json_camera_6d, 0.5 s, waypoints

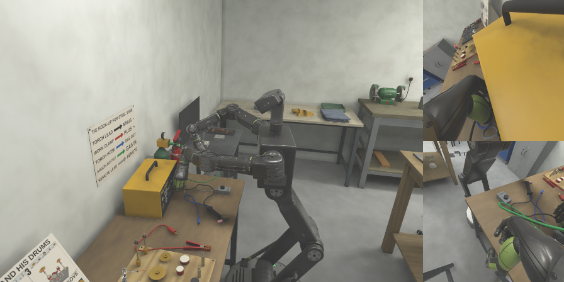R -32 117 1905, 23 71 67, 36 58 -73, 15, tips 17 26 107, 17 69 108, 6 43 74, -10 40 66, -21 39 60. L -202 269 1656, -17 90 39, 12 -38 92, 17, tips 14 -32 124, 21 -64 126, 4 -65 125, -13 -62 122, -29 -63 110. Base. Camera 947, 1 -92 -38
{"right": {"position": [-0.032, 0.117, 1.905], "rotation": [0.905, -0.406, 0.125, 0.359, 0.576, -0.735], "gripper": 0.015, "thumb": [0.017, 0.026, 0.107], "index": [0.017, 0.069, 0.108], "middle": [0.006, 0.043, 0.074], "ring": [-0.010, 0.040, 0.066], "little": [-0.021, 0.039, 0.060]}, "left": {"position": [-0.202, 0.269, 1.656], "rotation": [-0.979, -0.201, 0.045, 0.120, -0.378, 0.918], "gripper": 0.017, "thumb": [0.014, -0.032, 0.124], "index": [0.021, -0.064, 0.126], "middle": [0.004, -0.065, 0.125], "ring": [-0.013, -0.062, 0.122], "little": [-0.029, -0.063, 0.110]}, "base": [0.000, 0.000, 0.000]}

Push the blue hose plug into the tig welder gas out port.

{"right": {"position": [-0.031, 0.116, 1.904], "rotation": [0.906, -0.405, 0.124, 0.359, 0.577, -0.733], "gripper": 0.015, "thumb": [0.017, 0.025, 0.106], "index": [0.017, 0.069, 0.108], "middle": [0.006, 0.043, 0.074], "ring": [-0.010, 0.040, 0.066], "little": [-0.021, 0.039, 0.060]}, "left": {"position": [-0.192, 0.248, 1.645], "rotation": [-0.978, -0.203, 0.044, 0.119, -0.378, 0.918], "gripper": 0.034, "thumb": [0.015, -0.022, 0.124], "index": [0.021, -0.072, 0.126], "middle": [0.004, -0.072, 0.125], "ring": [-0.013, -0.072, 0.122], "little": [-0.028, -0.073, 0.109]}, "base": [0.000, 0.000, 0.000]}
